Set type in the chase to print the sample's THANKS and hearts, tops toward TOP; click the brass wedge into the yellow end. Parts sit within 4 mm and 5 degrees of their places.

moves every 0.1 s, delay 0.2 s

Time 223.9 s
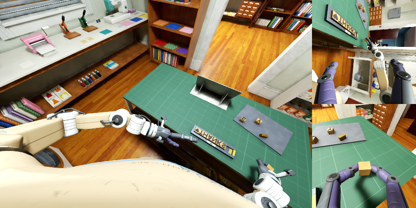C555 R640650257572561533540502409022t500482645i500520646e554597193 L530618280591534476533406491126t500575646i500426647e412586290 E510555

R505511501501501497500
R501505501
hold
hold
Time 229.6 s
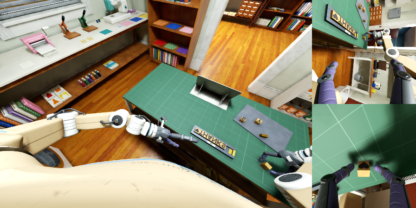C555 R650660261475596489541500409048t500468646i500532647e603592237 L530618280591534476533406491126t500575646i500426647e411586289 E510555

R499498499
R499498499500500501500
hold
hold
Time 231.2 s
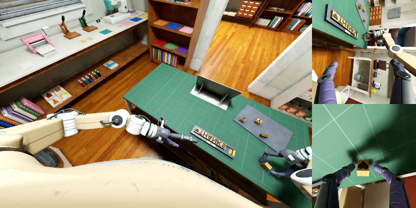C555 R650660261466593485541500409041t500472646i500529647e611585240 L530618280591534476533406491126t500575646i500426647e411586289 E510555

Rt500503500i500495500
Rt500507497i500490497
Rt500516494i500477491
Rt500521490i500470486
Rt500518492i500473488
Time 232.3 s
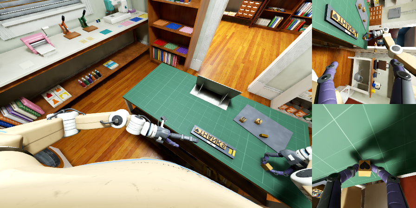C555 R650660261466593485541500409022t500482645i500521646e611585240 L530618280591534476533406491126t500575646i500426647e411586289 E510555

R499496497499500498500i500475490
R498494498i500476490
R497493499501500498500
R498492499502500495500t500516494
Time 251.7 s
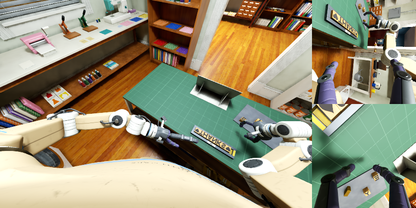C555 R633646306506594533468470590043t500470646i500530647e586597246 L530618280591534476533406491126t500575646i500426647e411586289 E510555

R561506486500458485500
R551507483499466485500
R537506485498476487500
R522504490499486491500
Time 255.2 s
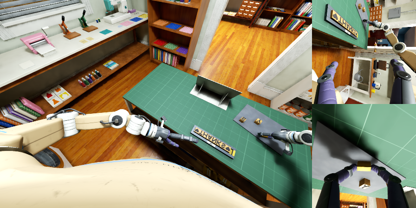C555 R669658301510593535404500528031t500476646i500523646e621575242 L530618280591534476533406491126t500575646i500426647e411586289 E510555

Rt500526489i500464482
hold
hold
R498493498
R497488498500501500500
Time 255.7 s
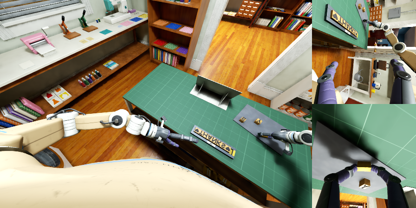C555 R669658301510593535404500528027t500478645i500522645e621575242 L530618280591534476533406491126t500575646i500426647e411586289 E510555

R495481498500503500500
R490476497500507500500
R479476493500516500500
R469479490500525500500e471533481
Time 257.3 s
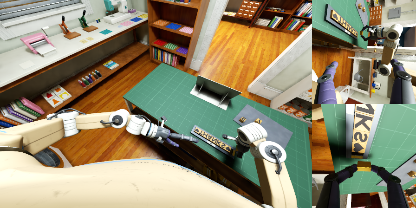C555 R612650280538592493549487586027t500478645i500522645e586601218 L530618280591534476533406491126t500575646i500426647e411586290 E510555

hold
hold
hold
hold
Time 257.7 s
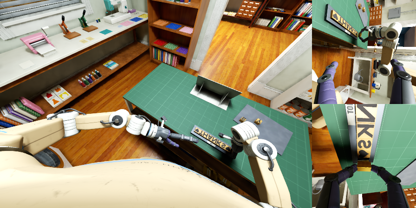C555 R608651279537592488558488580027t500478645i500522645e586602219 L530618280591534476533406491126t500575646i500426647e412586289 E510555

R499499499
hold
R500499499
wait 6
R499500499
R499502499
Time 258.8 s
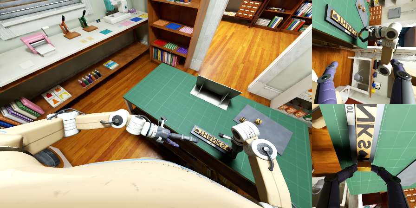C555 R609651279537592488558488581027t500478645i500522645e586602219 L530618280591534476533406491126t500575646i500426647e411586289 E510555

R500503499500501500500
R500504500
R499504500
R497503501
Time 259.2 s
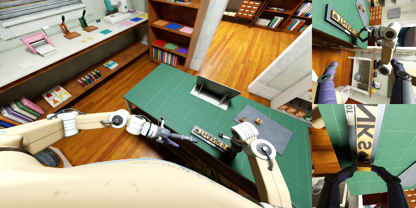C555 R609653279536592487558488580027t500478645i500522645e586602219 L530618280591534476533406491126t500575646i500426647e411586289 E510555

R497503500
R498503500
R498502499
R497500498
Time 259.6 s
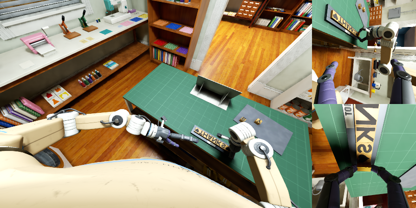C555 R608655279536592487559488580027t500478645i500522645e587601220 L530618280591534476533406491126t500575646i500426647e411586289 E510555

R498499497499500501500
R499499499497500503500
R500500500494500504500
R501501501493500505500
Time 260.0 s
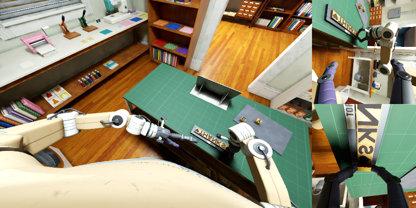C555 R608656279535593487559489580027t500478645i500522646e587601220 L530618280591534476533406491126t500575646i500426647e411586289 E510555

R501503501494500504500
R500504500
R500503499
hold
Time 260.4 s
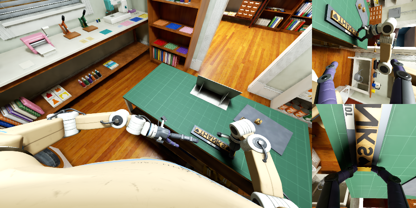C555 R608657280530593479559500581027t500478645i500522646e584602225 L530618280591534476533406491126t500575646i500426647e412586289 E510555

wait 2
R500500499t500516494i500475490
R500498499t500504499i500494499
Rt500499500i500501500
Rt500497500i500503500
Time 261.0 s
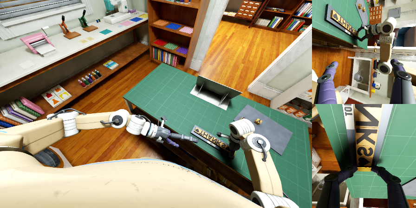C555 R608658280530593478559500581027t500478645i500522646e585602226 L530618280591534476533406491126t500575646i500426647e412586289 E510555

hold
hold
R499497500
R499496500
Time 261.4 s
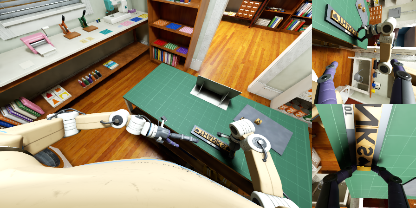C555 R608657280530593479559500581033t500475645i500525646e584602226 L530618280591534476533406491126t500575646i500426647e412586289 E510555

R499496499i500501500
hold
hold
Rt500499501i500501501
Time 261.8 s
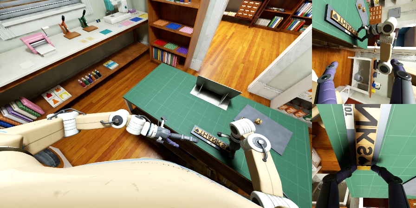C555 R608657280530593479559500581034t500474645i500525646e584602226 L530618280591534476533406491126t500575646i500426647e412586289 E510555

Rt500503501i500497501
hold
Rt500504500i500495500
Rt500501500i500499500
Rt500510497i500485495
Rt500520492i500471487
Rt500527488i500461480
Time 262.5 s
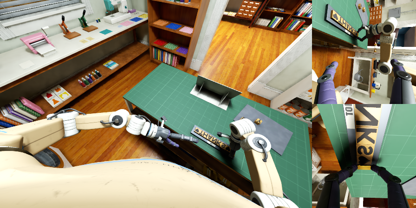C555 R608657280530593479559500581031t500476646i500524647e584602226 L530618280591534476533406491126t500575646i500426647e412586289 E510555

R499501499i500463481
R499503499t500526488i500463481
R499504499
R500506499
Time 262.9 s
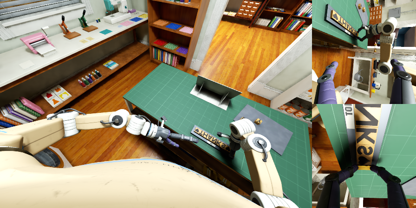C555 R608657280530593479559500581027t500478645i500522646e584602226 L530618280591534476533406491126t500575646i500426647e411586289 E510555

R500507499
R500507499
hold
hold
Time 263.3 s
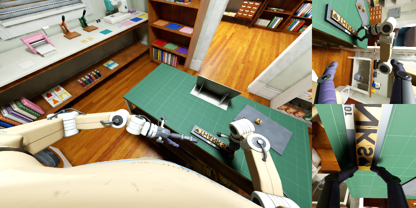C555 R609658280530593478559499581027t500479645i500522646e585602226 L530618280591534476533406491126t500575646i500426647e412586290 E510555

R499504499
R499501499
R499498499
R499497499
R499497499
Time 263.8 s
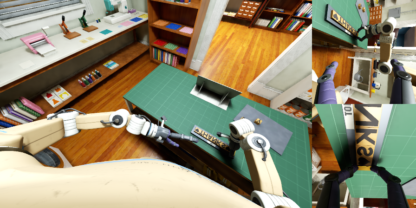C555 R609658280530593478559500581027t500478645i500522645e585602226 L530618280591534476533406491126t500575646i500426647e412586290 E510555

hold
hold
hold
R499496500
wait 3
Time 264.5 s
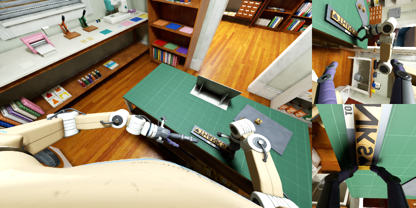C555 R608657280530593479559500581027t500478645i500522646e584602225 L530618280591534476533406491126t500575646i500426647e411586289 E510555

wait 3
R499495500
hold
hold
R498496499
hold
hold
Rt500514496i500480493
Rt500499500i500499500
Rt500498500i500502500
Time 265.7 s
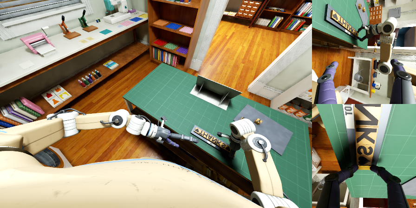C555 R608657280530593479559500581027t500478645i500522646e584602225 L530618280591534476533406491126t500575646i500426647e411586289 E510555

Rt500496500i500504500
Rt500491500i500509500
Ri500509500
Ri500506500
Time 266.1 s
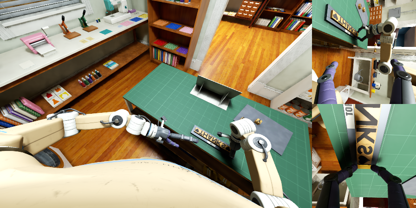C555 R608656280530593479559500581032t500476645i500525646e584602226 L530618280591534476533406491126t500575646i500426647e411586289 E510555

Rt500497500
hold
hold
R500498499
R500496499
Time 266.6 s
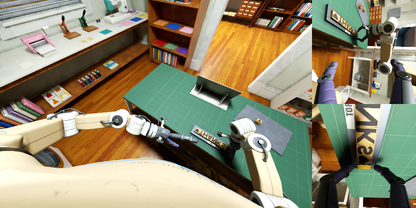C555 R608656280530593479559500581049t500467646i500532647e584602226 L530618280591534476533406491126t500575646i500426647e412586289 E510555

R499490499e494501503
R498482499
R495474499503500501500
R490471498507499503500
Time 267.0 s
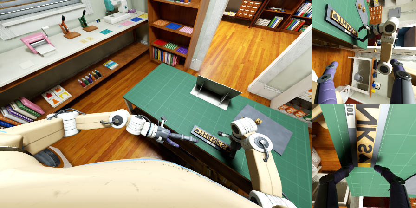C555 R608655280530593479559500581049t500467646i500532647e583602226 L530618280591534476533406491126t500575646i500426647e411586289 E510555

R484469497512498504500
R480469496516498505500
R477468496518498507500
R476468496519498507500
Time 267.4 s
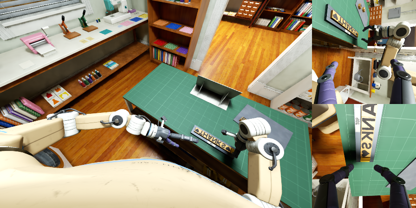C555 R603642280526596492558492581049t500467646i500532647e576604223 L530618280591534476533406491126t500575646i500426647e412586289 E510555

R476469497519498507500
R478473496517498506500e465495484
R483479497514499504500e479496483
R489486498509499503500e492497486
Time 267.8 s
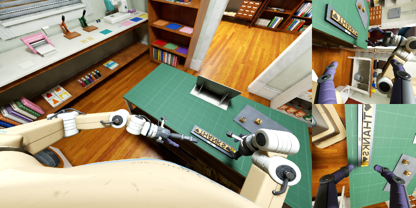C555 R594630280515597519557476578049t500467646i500533647e559604217 L530618280591534476533406491126t500575646i500426647e412586290 E510555

R495493499e498500494
R499497499501500500500e500500498
Re500500499
hold
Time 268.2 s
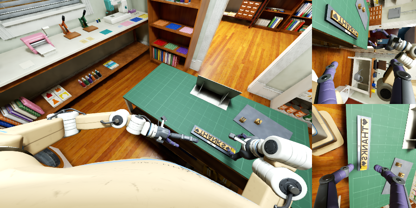C555 R590625279512595529557469576049t500467646i500533647e553602212 L530618280591534476533406491126t500575646i500426647e412586290 E510555

hold
hold
hold
hold
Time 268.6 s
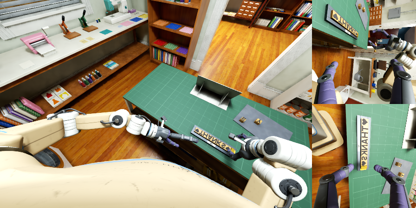C555 R590625279512595530557469576049t500467646i500533647e553602211 L530618280591534476533406491126t500575646i500426647e412586290 E510555

hold
hold
hold
hold
